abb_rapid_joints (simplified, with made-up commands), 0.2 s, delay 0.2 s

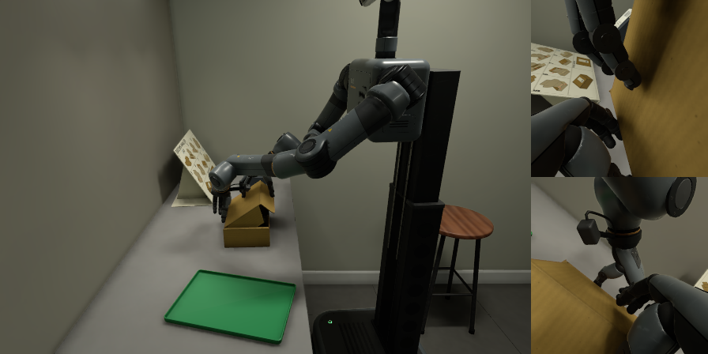R joints 18 34 -61 116 -8 -80 74, 474 -48 963, 7 -1 -100, 100 -3 7, 92, tips 17 -9 123, 28 98 125, 6 99 125, -17 99 121. L joints 50 20 -62 64 77 -46 -49, 606 -33 887, 12 2 -99, -8 100 1, 46, tips 17 -15 124, 26 -78 125, 6 -78 125, -15 -79 121. Torso joints 816. Base. Camera 490 1115 1462, -4 -94 -35, -100 5 -2
T_ROB_R: MoveAbsJ [18.0,33.6,-61.4,115.8,-7.7,-80.2,73.9], v10, fine, tool0;
T_ROB_R: g_MoveTo 91.6;
T_ROB_R: Set_thumb [16.6,-9.3,122.7];
T_ROB_R: Set_index [28.3,98.4,124.5];
T_ROB_R: Set_middle [5.6,99.3,124.7];
T_ROB_R: Set_ring [-17.3,99.2,121.1];
T_ROB_L: MoveAbsJ [50.0,19.8,-61.8,63.8,76.8,-46.3,-49.4], v10, fine, tool0;
T_ROB_L: g_MoveTo 46.3;
T_ROB_L: Set_thumb [17.2,-15.2,123.7];
T_ROB_L: Set_index [26.4,-77.9,124.7];
T_ROB_L: Set_middle [5.6,-78.2,124.6];
T_ROB_L: Set_ring [-15.4,-78.6,121.1];
Set_torso [815.8];
Set_base [0.0,0.0,0.0];

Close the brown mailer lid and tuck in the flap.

T_ROB_R: MoveAbsJ [19.3,32.3,-61.0,109.9,-7.0,-75.8,73.9], v150, fine, tool0;
T_ROB_R: g_MoveTo 77.6;
T_ROB_R: Set_thumb [16.6,-2.4,124.1];
T_ROB_R: Set_index [28.5,98.4,124.5];
T_ROB_R: Set_middle [5.6,100.0,124.4];
T_ROB_R: Set_ring [-17.3,99.3,121.1];
T_ROB_L: MoveAbsJ [50.0,19.9,-61.9,64.0,76.7,-46.3,-49.4], v10, fine, tool0;
T_ROB_L: g_MoveTo 46.7;
T_ROB_L: Set_thumb [16.2,-15.3,123.7];
T_ROB_L: Set_index [26.4,-78.4,124.5];
T_ROB_L: Set_middle [5.6,-78.1,124.5];
T_ROB_L: Set_ring [-15.4,-78.6,121.2];
